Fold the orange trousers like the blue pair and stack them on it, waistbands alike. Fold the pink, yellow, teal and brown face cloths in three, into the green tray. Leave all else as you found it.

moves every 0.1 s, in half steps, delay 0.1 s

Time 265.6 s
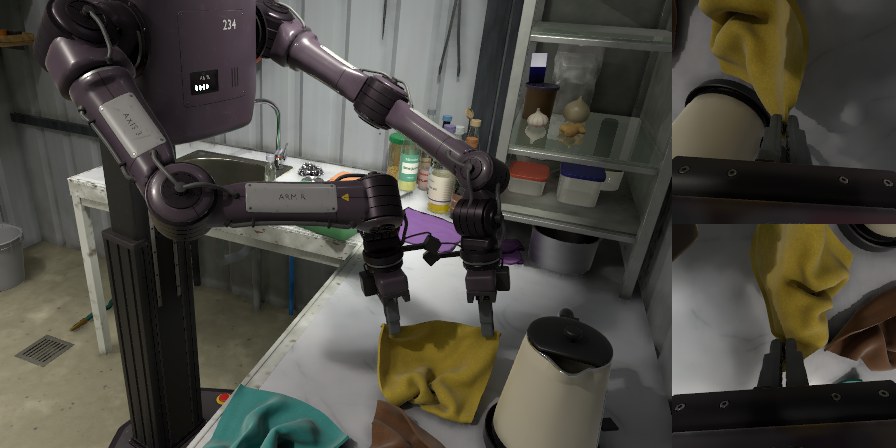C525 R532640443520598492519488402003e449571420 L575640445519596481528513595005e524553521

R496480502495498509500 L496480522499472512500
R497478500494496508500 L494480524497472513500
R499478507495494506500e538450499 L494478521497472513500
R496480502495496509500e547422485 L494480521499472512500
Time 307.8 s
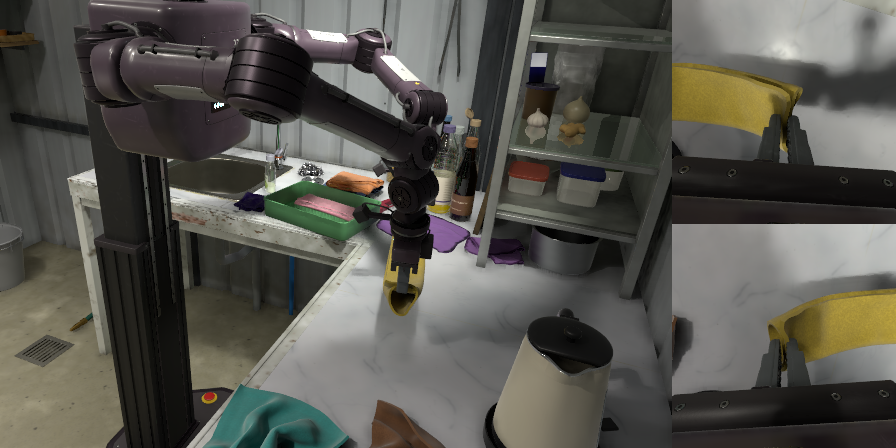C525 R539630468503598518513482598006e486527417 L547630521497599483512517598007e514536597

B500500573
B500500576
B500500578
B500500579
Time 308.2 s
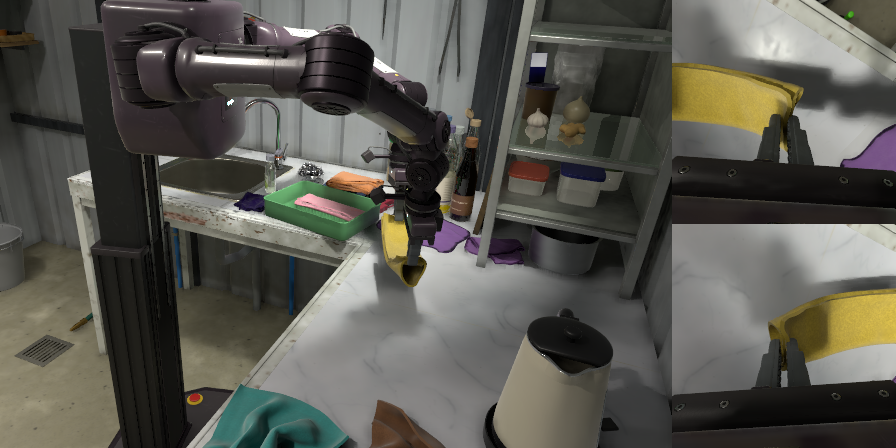C525 R546630497498598518490482598006e506527436 L541630550501599483490517598007e491536617

B500500581
B500500582
B500500582
B500500581
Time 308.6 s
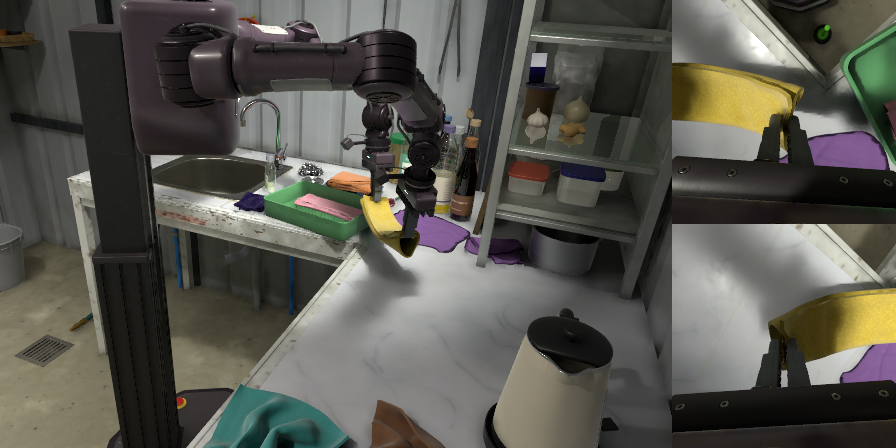C525 R545630530494598517466482592006e522527461 L527630580506599484465517592007e462536633

B500500579
B500500577
B500500574
B500500571
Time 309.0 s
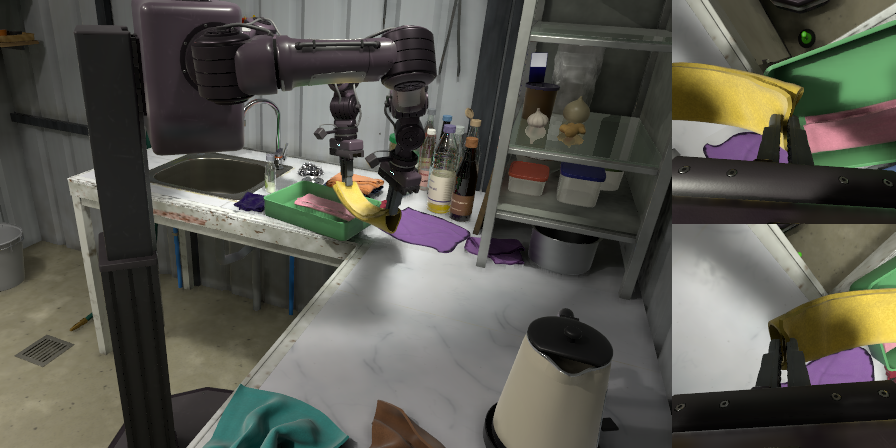C525 R537630561490598515444482581006e531527487 L508630605509598486444517581007e432536640

B500500568
B500500564
B500500558
B500500552
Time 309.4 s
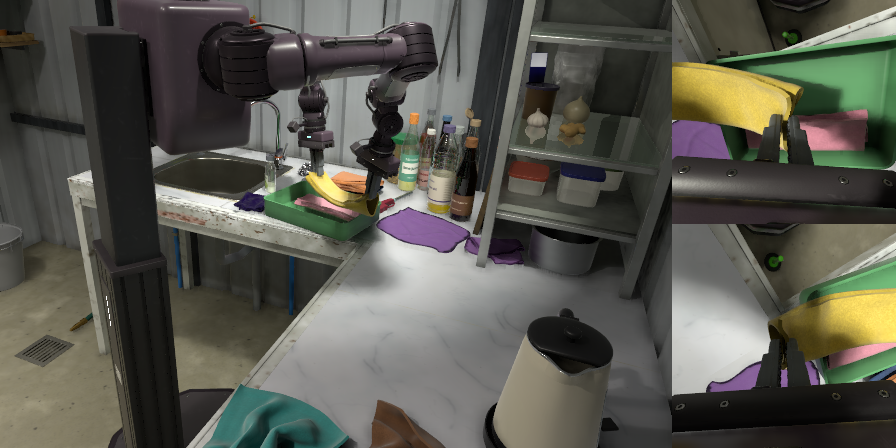C525 R524630584487598512429482568006e534527510 L486630622512598488429517568007e406536641

B500500547
B500500541
B500500534
B500500527
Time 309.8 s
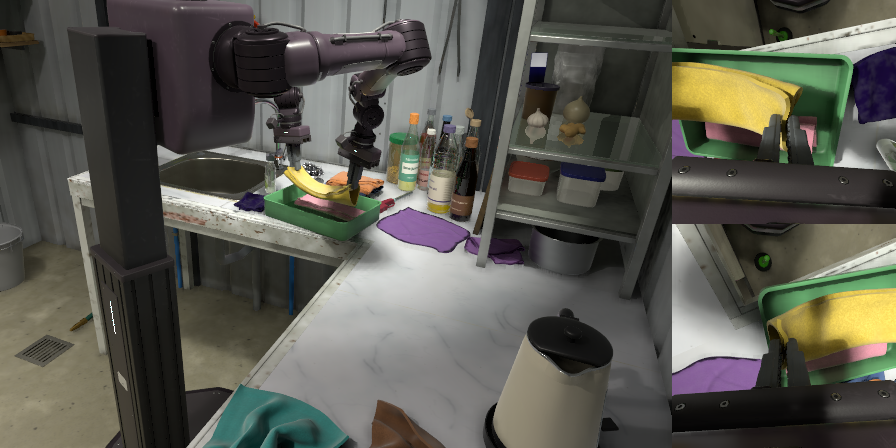C525 R513630598486598510420482558006e533527526 L471630630514598490420517557007e390536638

B500500519
B500500512
hold
hold
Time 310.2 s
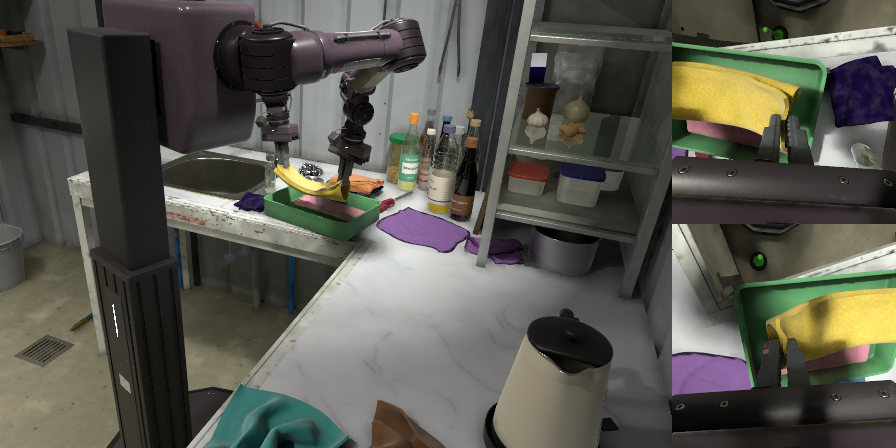C525 R509630603485598510417482553006e532527530 L464630633514599490417517553007e385536637

hold
hold
hold
R500502497 L500502497
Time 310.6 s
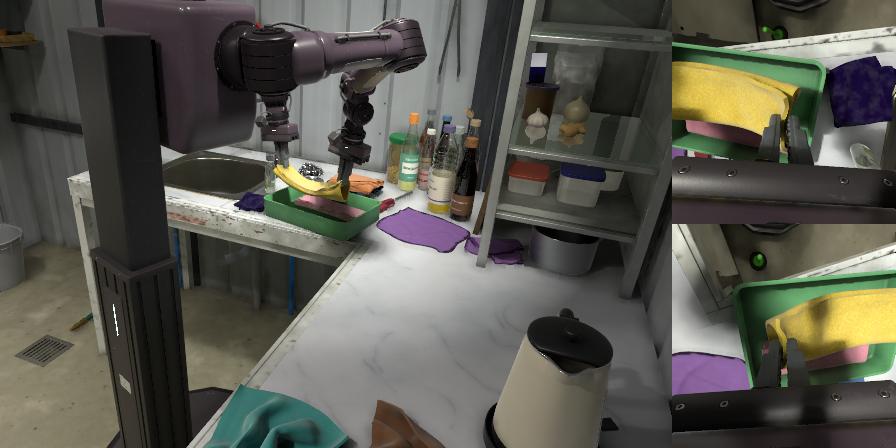C525 R509630603485598510417482553006e532527530 L464630633514599490417517553007e385536637

R501526496 L502526497502500501500
R505552494498502499500 L505550496502502501500
R508564493498502496500 L506562495502502501500
R506562495498502496500 L506562495503502502500
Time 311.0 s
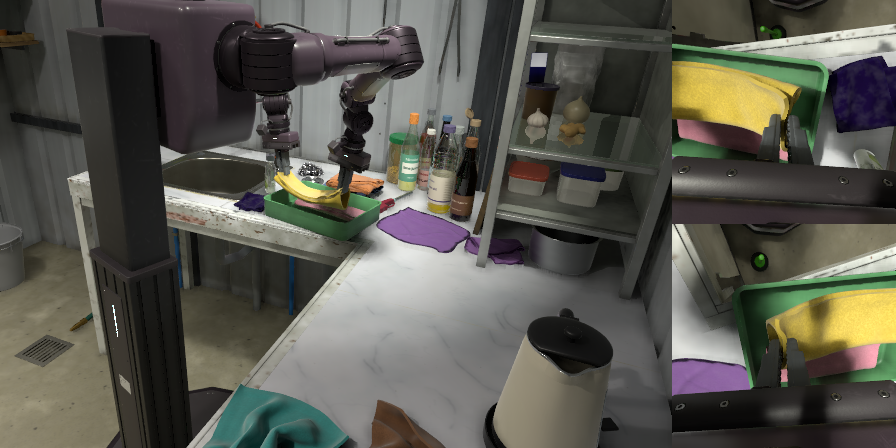C525 R510640603487599509418484554006e531533532 L466640632513599491417516554007e388541637

R504560495 L506560495503502502500
R504558495500502497500 L505558496502502501500
R502546494 L501546496
R501532496 L500532497
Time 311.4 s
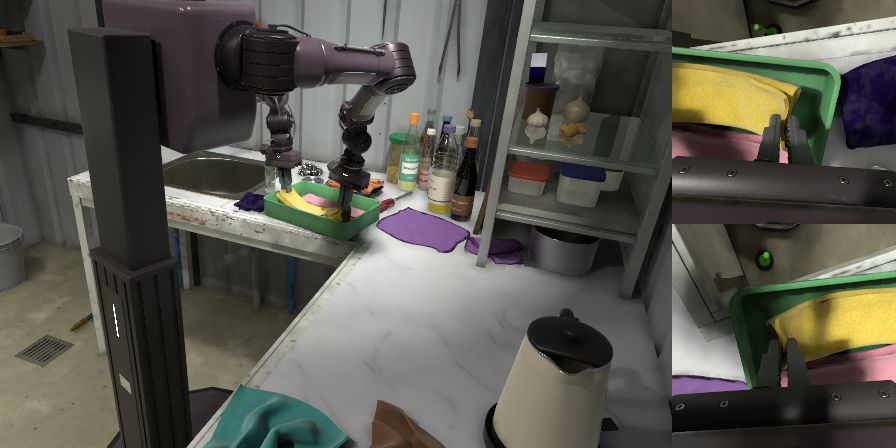C525 R511653602488599508418486556006e529540535 L467653632512599492418514556007e394547635

R501528496 L498526499
R501526496 L497526498
R500526497 L498526499
R501526498 L498526499502500501500
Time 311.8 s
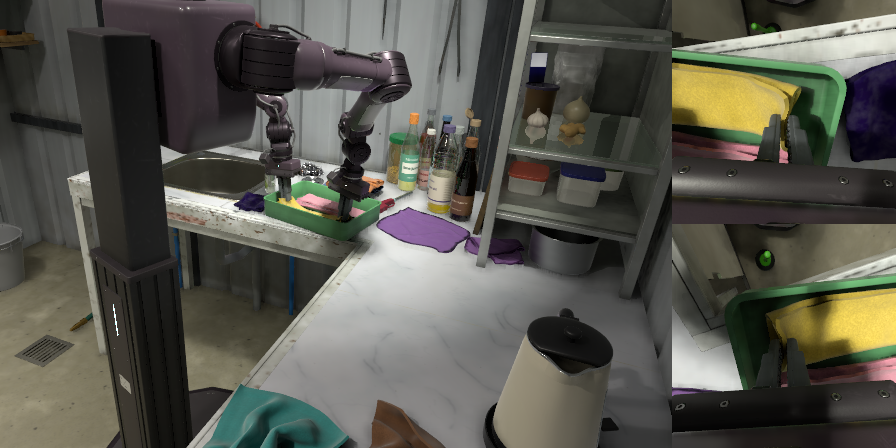C525 R511659602488599508418486556006e527545536 L466659632512599492418514556007e395550634

R500528497 L498526499
R500524497 L500524497
R498514496 L500514497
L500502497
